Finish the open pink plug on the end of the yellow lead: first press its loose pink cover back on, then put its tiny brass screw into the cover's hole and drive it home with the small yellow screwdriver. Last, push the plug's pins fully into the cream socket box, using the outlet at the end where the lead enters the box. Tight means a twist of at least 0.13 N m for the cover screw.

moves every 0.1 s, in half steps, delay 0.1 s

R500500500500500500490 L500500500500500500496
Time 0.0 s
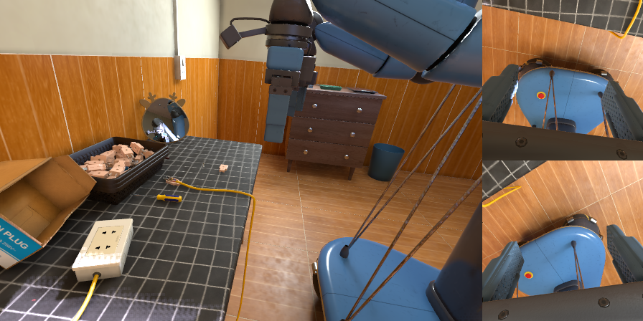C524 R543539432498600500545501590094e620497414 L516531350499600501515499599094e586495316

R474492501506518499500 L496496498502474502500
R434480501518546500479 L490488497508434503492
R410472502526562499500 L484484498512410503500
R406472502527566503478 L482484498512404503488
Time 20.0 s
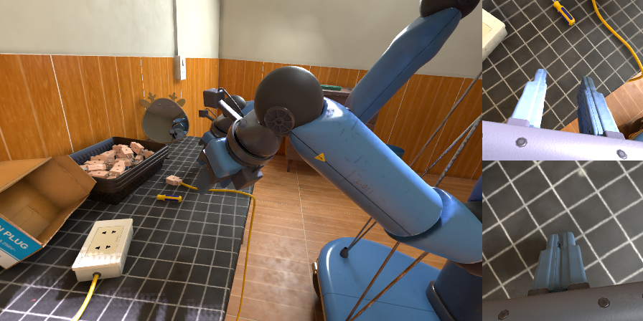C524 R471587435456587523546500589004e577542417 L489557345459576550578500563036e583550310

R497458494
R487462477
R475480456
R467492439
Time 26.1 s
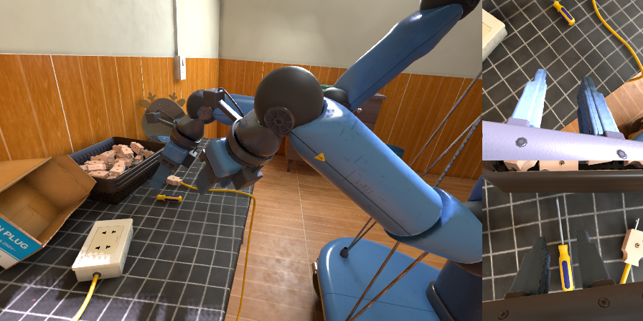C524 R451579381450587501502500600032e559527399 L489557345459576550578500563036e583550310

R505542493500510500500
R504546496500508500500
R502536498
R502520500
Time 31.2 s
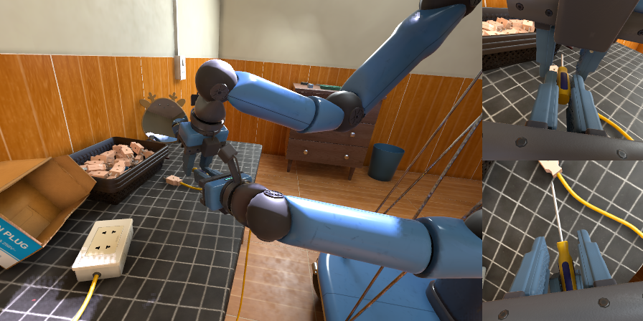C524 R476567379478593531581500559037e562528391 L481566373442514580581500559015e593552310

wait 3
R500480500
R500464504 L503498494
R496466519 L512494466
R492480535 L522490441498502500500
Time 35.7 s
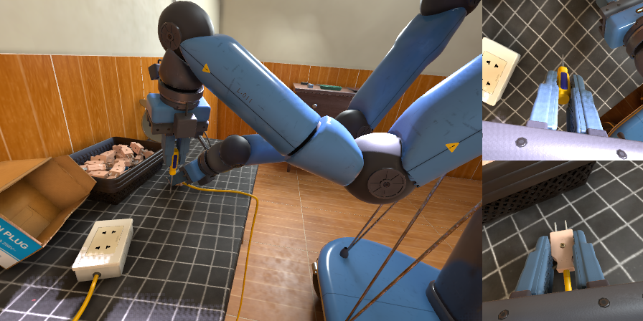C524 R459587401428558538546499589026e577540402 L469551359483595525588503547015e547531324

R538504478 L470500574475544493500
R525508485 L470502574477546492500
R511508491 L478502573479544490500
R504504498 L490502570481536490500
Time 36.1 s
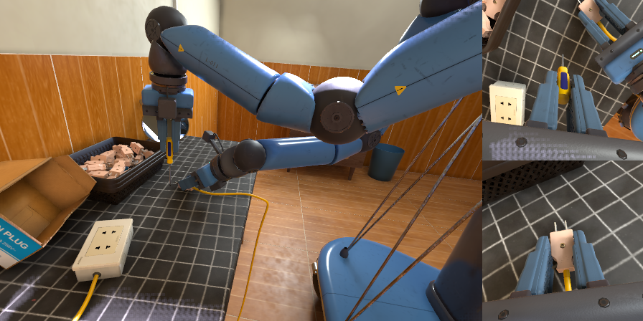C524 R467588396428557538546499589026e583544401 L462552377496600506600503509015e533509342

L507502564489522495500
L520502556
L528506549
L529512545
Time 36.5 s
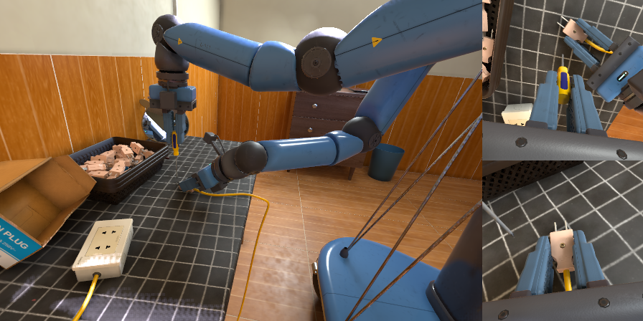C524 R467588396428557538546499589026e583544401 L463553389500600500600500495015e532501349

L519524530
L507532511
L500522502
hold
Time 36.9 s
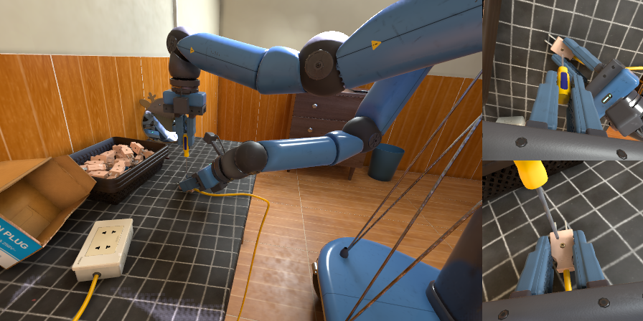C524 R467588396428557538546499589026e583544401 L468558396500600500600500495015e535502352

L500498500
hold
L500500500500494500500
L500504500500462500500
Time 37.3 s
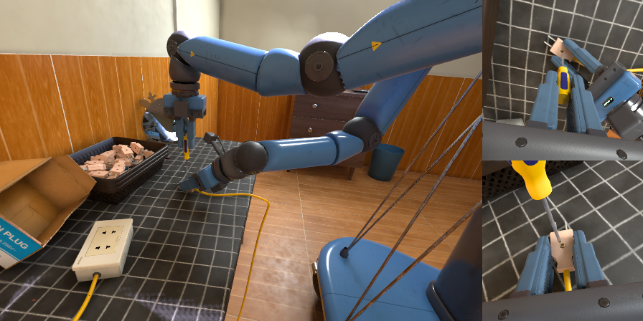C524 R467588396428557538546499589026e583544401 L468558396500600500600500496015e535503352

L498508500500428500500
L498510500500412500500
L498508500500414500500
L498504500500446500500
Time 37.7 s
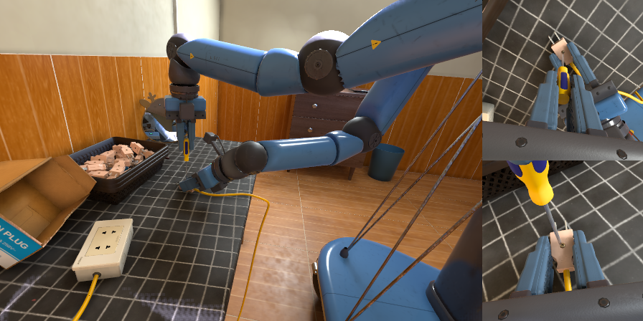C524 R467588396428557538546499589026e583544401 L467560396500600500592500540015e534502352

hold
hold
L500500500500500500500
hold
L500504500
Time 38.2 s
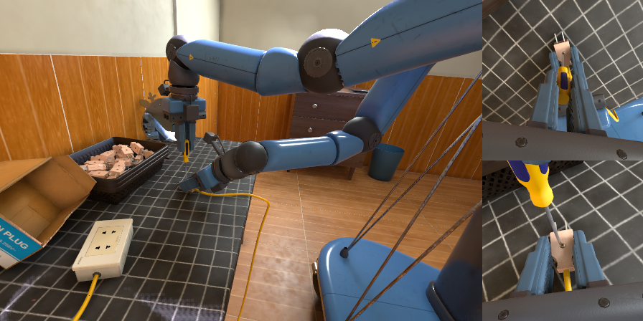C524 R467588396428557538546499589026e583544401 L467561396500600500580500561015e534501352

L500508502
L500512502
L500516500500508500500
L500518500500548500500
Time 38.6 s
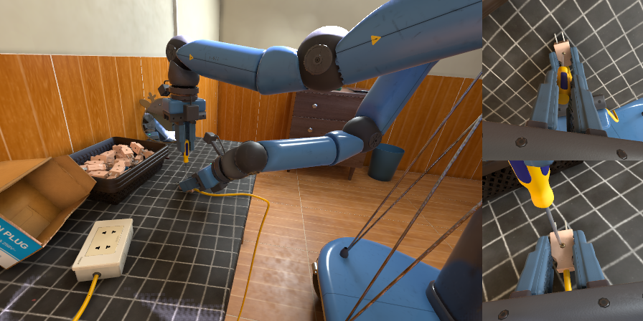C524 R467588396428557538546499589026e583544401 L467561396500600499579500561015e534500353

L502518502502592500500
L504518502500610500500
L504518500500614500500
L504516500500616498500
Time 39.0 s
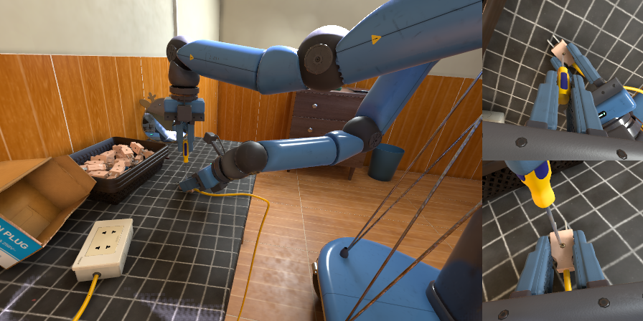C524 R467588396428557538546499589026e583544401 L467561396499600499600501509015e534501353

L504516500500616498500
L504518500500616498500
L504518500500616498500
L504516498502616498500
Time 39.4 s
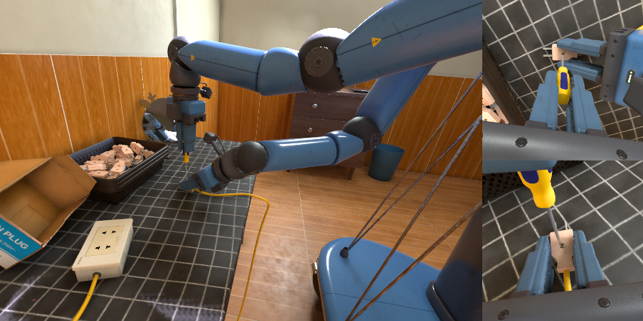C524 R467588396428557538546499589026e583544401 L467561396499600499563500423015e534501353

L504516498502616498500
L504516498500616498500
L504516498500616500500
L504518498500616500500
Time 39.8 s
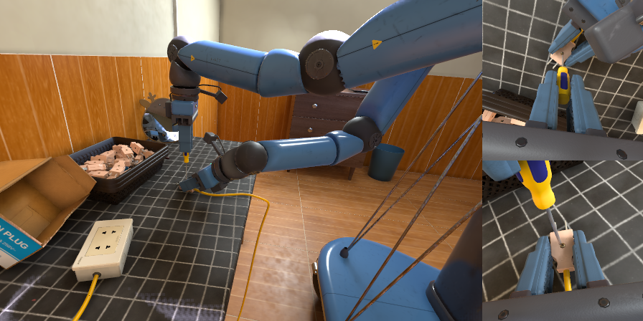C524 R467588396428557538546499589026e583544401 L467561396499600500482500402015e535503352

L502516498500616498500
L502516498500616498500
L502516498500616498500
L502516498500616500500
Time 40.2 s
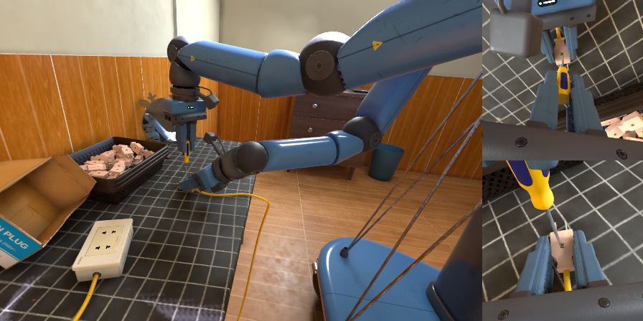C524 R467588396428557538546499589026e583544401 L467561396499600500419500442015e535503352

L502516498500616500500
L502516500500614498500
L502516500498616498500
L502516500500616500500
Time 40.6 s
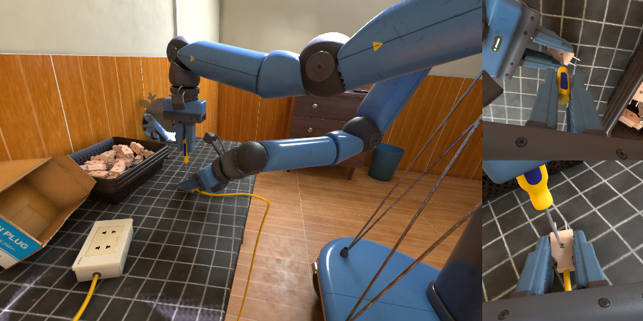C524 R467588396428557538546499589026e583544401 L467561395499600500403499523015e534502352

L502516500500616500500
L502516500500616498500
L500516500498616498500
L502516500500616498500
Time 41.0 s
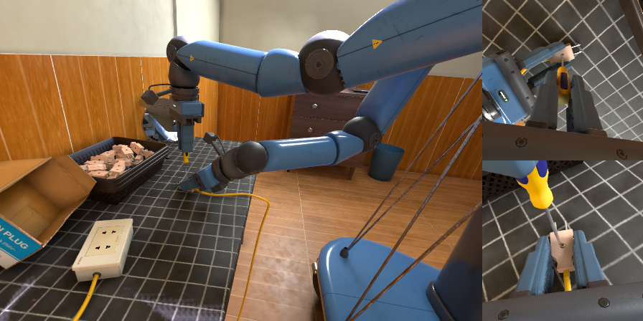C524 R467588396428557538546499589026e583544401 L467561396500600500455500589015e534502352

L502516500500608500500
L502516500500568500500
hold
hold
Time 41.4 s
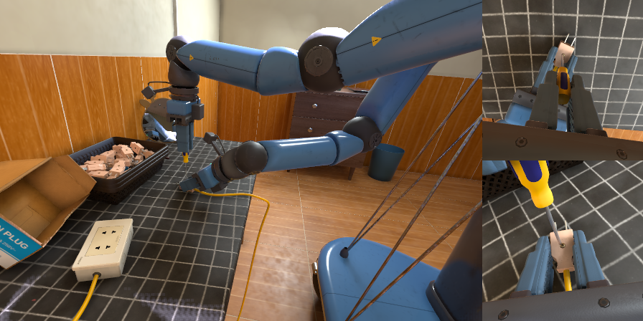C524 R467588396428557538546499589026e583544401 L467561396500600500525500597015e534501353

L502516498500502500500
hold
hold
L502502498
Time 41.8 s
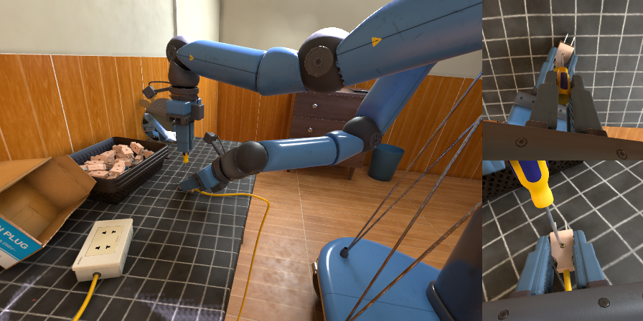C524 R467588396428557538546499589026e583544401 L467561396500600500527500596015e534501352

L502490498500492498500
L500488500500450498500
L500492500500406500500
L502500498500386500500
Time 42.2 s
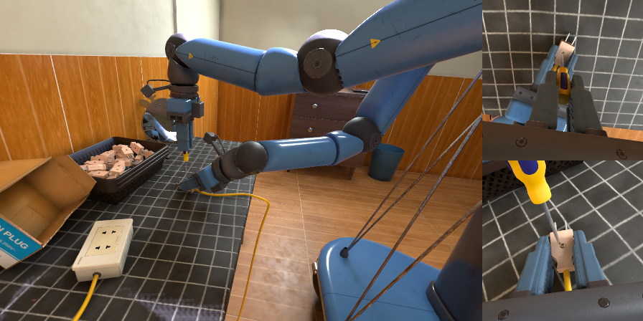C524 R467588396428557538546499589026e584544401 L467560396500600500511500599015e534501352

L502500498500382500500
L502500500500382500500
L502500500500384500500
L502500500500384500500
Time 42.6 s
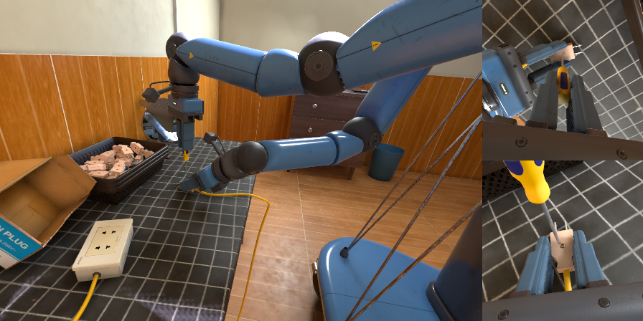C524 R467588396428557538546499589026e584544401 L467559395500600500430500572015e535503352

L502500500500382500500
L502500500500382500500
L502498500500382500500
L500498502500382500500
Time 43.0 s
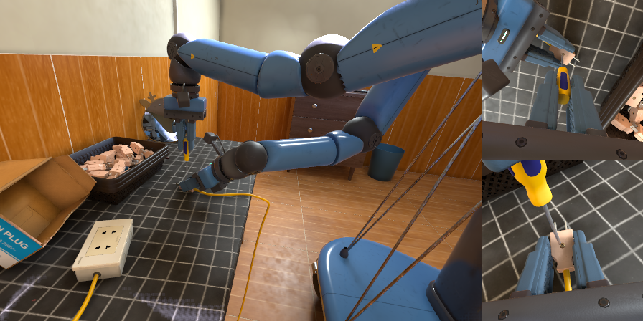C524 R467588396428557538546499589026e584544401 L468560395500600500400500491015e535503352

L500500502502382500500
L500500502502382500500
L500500502500382500500
L500500502500382500500
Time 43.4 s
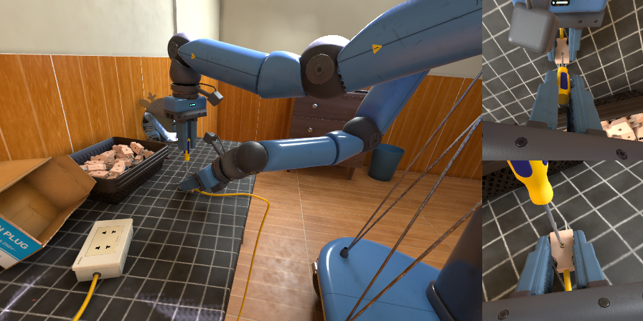C524 R467588396428557538546499589026e584544401 L468560396500600500445500416015e535503352

L500500502502382500500
L500500500502382500500
L498498500500382500500
L498500500500382500500
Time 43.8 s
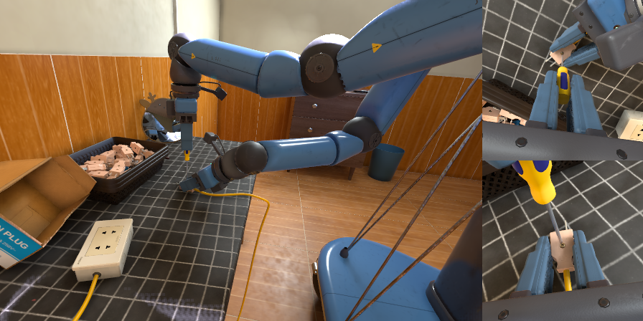C524 R467588396428557538546499589026e584544401 L468560396500600500531500405015e535503352

L498500502500380500500
L498500500500382500500
L498500500502390500500
L500510500502432500500
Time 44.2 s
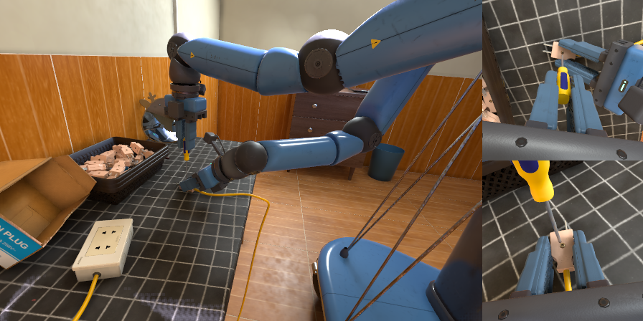C524 R467588396428557538546499589026e584544401 L467559396500600499594500465015e534502353

L500518500500484500500
L500514500498546500500
L502506500498594500500
L502506498500616500500
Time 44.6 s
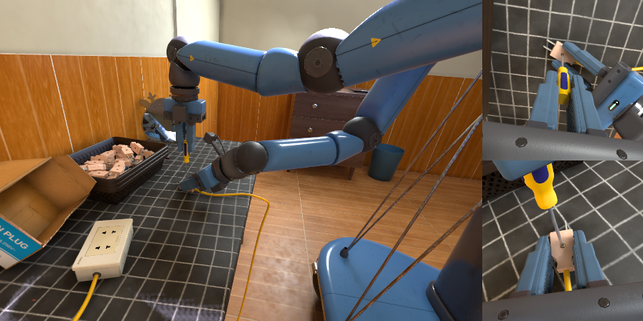C524 R467588396428557538546499589026e583544401 L467561396500600500598500480015e534501353

L502506498500620500500
L502506498500620500500
L502506498498620500500
L502506498498620500500
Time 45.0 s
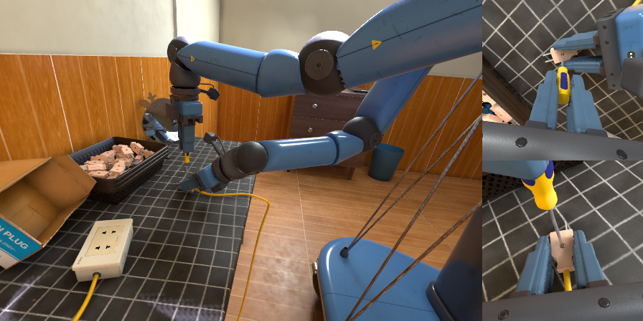C524 R467588396428557538546499589026e583544401 L468561396500600500547500412015e535502352

L502506498500620500500
L502506496500620500500
L502506496500622500500
L502506498498622500500
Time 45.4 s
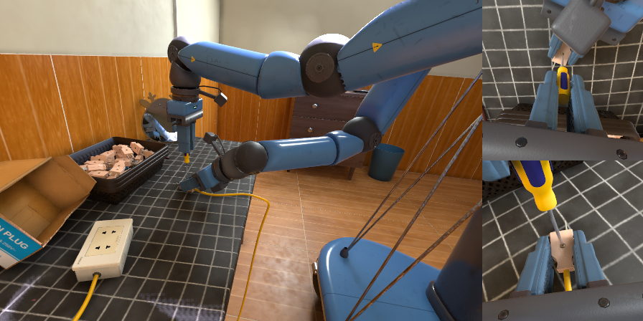C524 R467588396428557538546499589026e583544401 L468561396499600501461500408015e535503352

L500506498498620500500
L500506498498620500500
L500506498498620500500
L500506498498620500500
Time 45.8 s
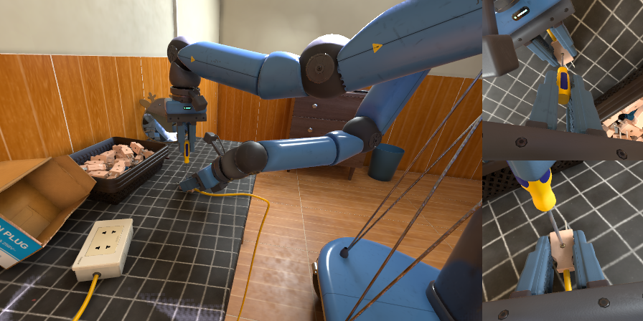C524 R467588396428557538546499589026e583544401 L467561396500600501404500474015e535503352

L500506498498620500500
L500506498498620500500
L500506498498620500500
L500506498498620500500
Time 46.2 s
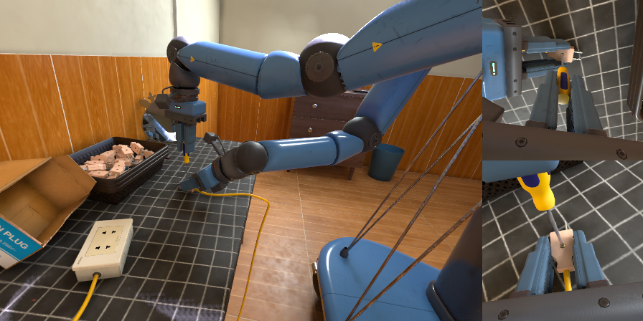C524 R467588396428557538546499589026e583544401 L467561396500600501419499559015e535503352

L500506498498622500500
L500506498498622500500
L500506498498612500500
L500506498498570500500
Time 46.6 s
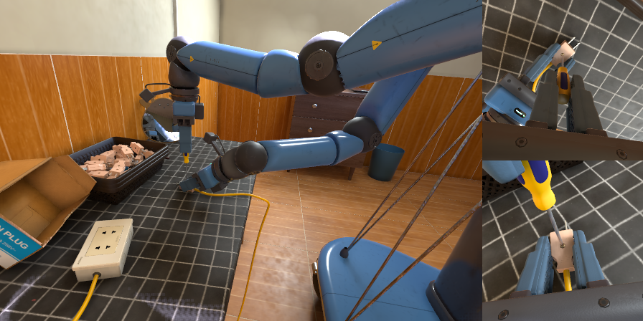C524 R467588396428557538546499589026e583544401 L467561396500600501507499600015e534502352

L500506498498526500500
hold
hold
L500498500
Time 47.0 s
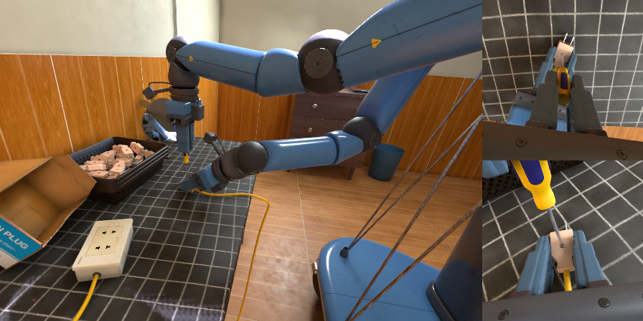C524 R467588396428557538546499589026e583544401 L467561396500600501527499596015e534502352

L500490502498492500500
L500488502500450500500
L500494500500406500500
L502500498500386498500
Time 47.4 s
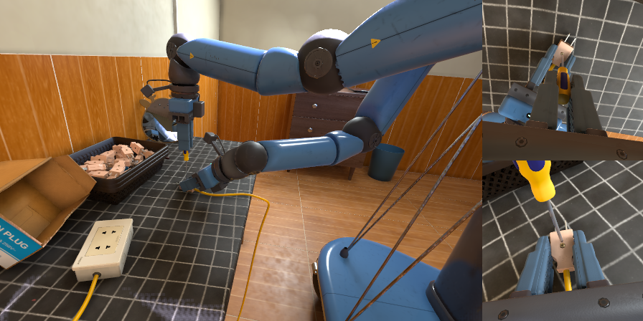C524 R467588396428557538546499589026e584544401 L467560396500600500501500600015e534502353

L500500500500382500500
L500498500500382500500
L500500500500382500500
L500500500500382500500
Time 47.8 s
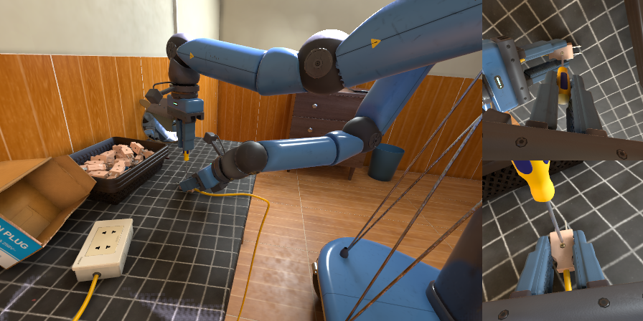C524 R467588396428557538546499589026e584544401 L467560396500600500423500564015e534502352

L500500500500382500500
L502500500500382500500
L502500500500382500500
L500500500502382500500
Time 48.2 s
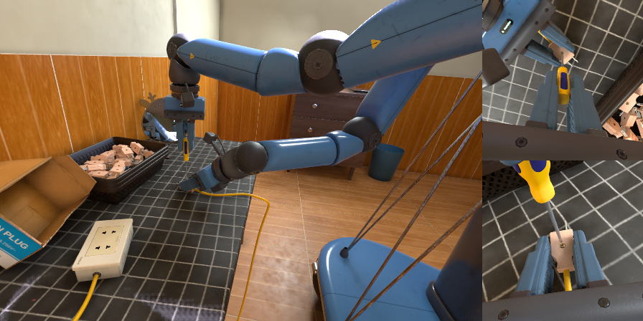C524 R467588396428557538546499589026e584544401 L467560396500600500405500469015e535502353

L500498500502382500500
L500500500500382500500
L500500500500382500500
L500498502500382500500
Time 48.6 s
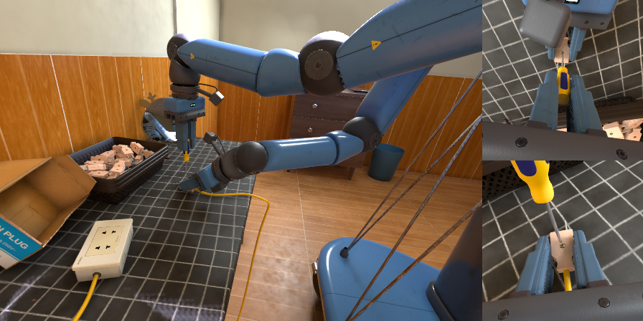C524 R467588396428557538546499589026e584544401 L467560396500600500455500411015e535502352

L500500500502382500500
L498500500502382500500
L500500500500382500500
L500498500500382500500
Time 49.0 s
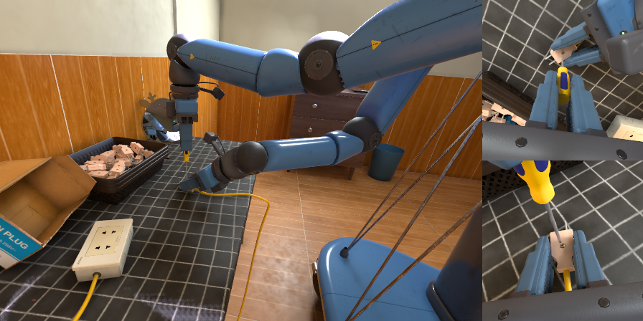C524 R467588396428557538546499589026e584544401 L467560396500600500542500409015e535502352

L500500500500382500500
L500500500500382500500
L500502500500390500500
L500510500500432500500
